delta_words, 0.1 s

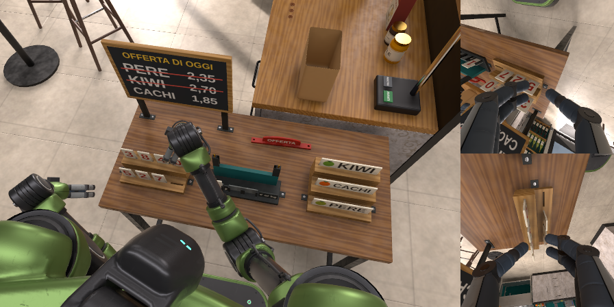R -213 934 493, -42 91 2, -17 -6 -98, 26, tips 0 -23 145, 12 21 146, -12 21 146. L -491 984 379, 43 84 33, -90 40 17, 25, tips 0 22 145, 12 -21 146, -12 -21 146. Base. Camera 1991, -2 89 46, 100 2 0

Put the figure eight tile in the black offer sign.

R left 66 up 12 away 23 tipaway 2 tipright 1 open 1t500500500i500500500m500500500 L right 0 open 1t500500500i500500500m500500500 B500500500
